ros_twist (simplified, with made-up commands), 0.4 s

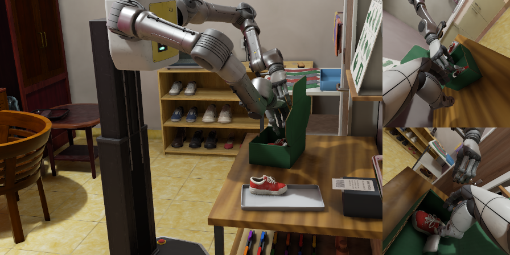R 556 84 101, 22 16 -96, 6 98 17, 49, tips 13 18 134, 25 84 135, 7 84 136, -11 84 132. L 531 237 153, 38 -13 -92, -18 96 -21, 40, tips 14 -22 134, 25 -79 135, 6 -78 135, -12 -79 131. Base. Camera 1005 -1644 673, -41 86 -30, 91 42 -5

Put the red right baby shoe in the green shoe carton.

right_twist: {linear: {x: -0.025, y: -0.223, z: 0.036}, angular: {x: -0.04, y: -0.02, z: 0.13}}
right_gripper: {position: 0.049}
right_thumb: {thumb_x: 0.000, thumb_y: 0.000, thumb_z: 0.000}
right_index: {index_x: 0.000, index_y: 0.000, index_z: 0.000}
right_middle: {middle_x: 0.000, middle_y: 0.000, middle_z: 0.000}
right_ring: {ring_x: 0.000, ring_y: 0.000, ring_z: 0.000}
left_twist: {linear: {x: 0.000, y: -0.001, z: 0.000}, angular: {x: 0.00, y: 0.00, z: 0.00}}
left_gripper: {position: 0.040}
left_thumb: {thumb_x: 0.000, thumb_y: 0.000, thumb_z: 0.000}
left_index: {index_x: 0.000, index_y: 0.000, index_z: 0.000}
left_middle: {middle_x: 0.000, middle_y: 0.000, middle_z: 0.000}
left_ring: {ring_x: 0.000, ring_y: 0.000, ring_z: 0.000}
cmd_vel: {linear: {x: 0.000, y: 0.000}, angular: {z: 0.000}}
